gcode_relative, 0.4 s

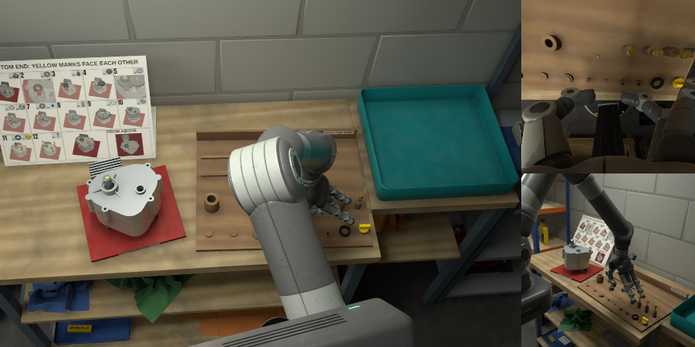R 540 -73 103, 0 0 -100, -17 -98 0, 39, tips 0 -32 158, 30 124 158, 0 30 160, -30 124 157. Base. Camera -160 240 1441, 52 -15 -84, -21 -98 4

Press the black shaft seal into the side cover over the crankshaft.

G91 G1 X-13.7 Y-50.4 Z-15.6 A0.1 B0.1 C-12.7 S40.0
